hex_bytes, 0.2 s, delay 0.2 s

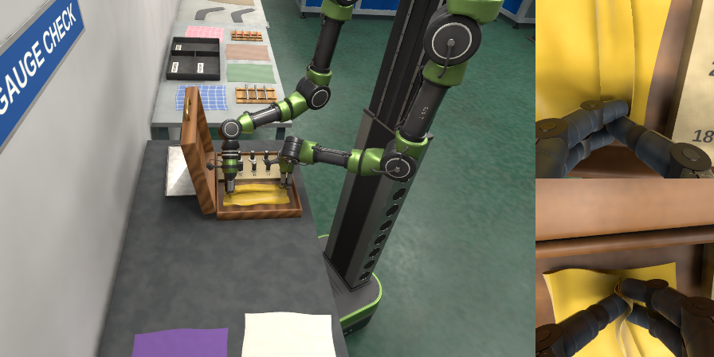R -71 979 1030, 0 100 0, -12 0 99, 0, tips 0 -6 143, 12 5 145, -12 7 145. L 133 980 1083, 0 100 1, -12 -1 99, 0, tips 0 -5 141, 12 -6 145, -12 -14 144. Base. Camera 1015, 5 66 75, 100 -7 0

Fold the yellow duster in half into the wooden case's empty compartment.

7FD825806800800800FFF800800800800800800800800800800818804800800800FFF800800800800800800800800800800800800
